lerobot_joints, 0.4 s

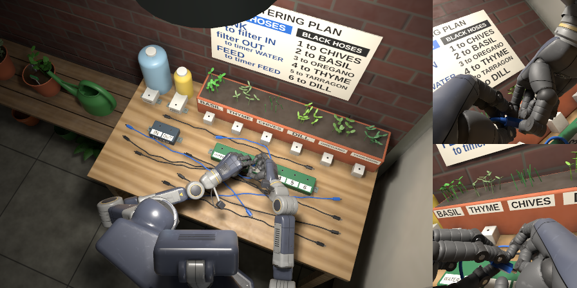R joints -6 23 -27 89 40 -47 31, 499 148 951, -10 81 -57, 97 20 12, 14, tips 17 26 106, 17 67 107, 7 43 74, -10 40 66, -21 39 59. L joints 98 44 -126 114 -79 -17 114, 494 154 968, 77 -27 -57, -54 18 -82, 0, tips 15 -40 124, 26 -59 127, 6 -49 124, -10 -44 55, -22 -42 51. Torso joints 590. Base. Camera -24 -114 2372, 33 27 -91, 61 -79 -2
{"right_j1.pos": -5.5, "right_j2.pos": 23.1, "right_j3.pos": -26.5, "right_j4.pos": 88.7, "right_j5.pos": 39.9, "right_j6.pos": -47.4, "right_j7.pos": 31.4, "right_grip.pos": 14, "right_thumb_x.pos": 16.9, "right_thumb_y.pos": 26.4, "right_thumb_z.pos": 106.4, "right_index_x.pos": 17.4, "right_index_y.pos": 67.2, "right_index_z.pos": 107.3, "right_middle_x.pos": 6.5, "right_middle_y.pos": 43.2, "right_middle_z.pos": 74.4, "right_ring_x.pos": -9.8, "right_ring_y.pos": 40.1, "right_ring_z.pos": 66.5, "right_little_x.pos": -21.0, "right_little_y.pos": 38.8, "right_little_z.pos": 59.2, "left_j1.pos": 97.8, "left_j2.pos": 44.2, "left_j3.pos": -126.1, "left_j4.pos": 114.1, "left_j5.pos": -79.0, "left_j6.pos": -16.7, "left_j7.pos": 114.1, "left_grip.pos": 0, "left_thumb_x.pos": 14.8, "left_thumb_y.pos": -40.2, "left_thumb_z.pos": 124.0, "left_index_x.pos": 26.2, "left_index_y.pos": -58.8, "left_index_z.pos": 127.3, "left_middle_x.pos": 6.5, "left_middle_y.pos": -48.6, "left_middle_z.pos": 123.8, "left_ring_x.pos": -10.0, "left_ring_y.pos": -43.6, "left_ring_z.pos": 55.2, "left_little_x.pos": -22.0, "left_little_y.pos": -42.2, "left_little_z.pos": 50.5, "t1.pos": 589.9, "forward.pos": 0.0, "left.pos": 0.0, "turn_left.pos": 0.0}

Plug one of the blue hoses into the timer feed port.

{"right_j1.pos": -5.5, "right_j2.pos": 23.1, "right_j3.pos": -26.5, "right_j4.pos": 88.7, "right_j5.pos": 39.9, "right_j6.pos": -47.4, "right_j7.pos": 31.4, "right_grip.pos": 5, "right_thumb_x.pos": 17.9, "right_thumb_y.pos": 31.4, "right_thumb_z.pos": 106.4, "right_index_x.pos": 18.1, "right_index_y.pos": 59.3, "right_index_z.pos": 108.2, "right_middle_x.pos": 6.5, "right_middle_y.pos": 43.2, "right_middle_z.pos": 74.6, "right_ring_x.pos": -9.8, "right_ring_y.pos": 40.1, "right_ring_z.pos": 66.7, "right_little_x.pos": -20.6, "right_little_y.pos": 38.8, "right_little_z.pos": 59.2, "left_j1.pos": 97.8, "left_j2.pos": 44.3, "left_j3.pos": -126.0, "left_j4.pos": 114.1, "left_j5.pos": -78.8, "left_j6.pos": -16.7, "left_j7.pos": 113.9, "left_grip.pos": 0, "left_thumb_x.pos": 16.6, "left_thumb_y.pos": -52.3, "left_thumb_z.pos": 119.9, "left_index_x.pos": 22.4, "left_index_y.pos": -46.3, "left_index_z.pos": 123.2, "left_middle_x.pos": 6.0, "left_middle_y.pos": -46.1, "left_middle_z.pos": 122.7, "left_ring_x.pos": -10.3, "left_ring_y.pos": -42.9, "left_ring_z.pos": 55.6, "left_little_x.pos": -21.6, "left_little_y.pos": -42.2, "left_little_z.pos": 50.6, "t1.pos": 589.9, "forward.pos": 0.0, "left.pos": 0.0, "turn_left.pos": 0.0}
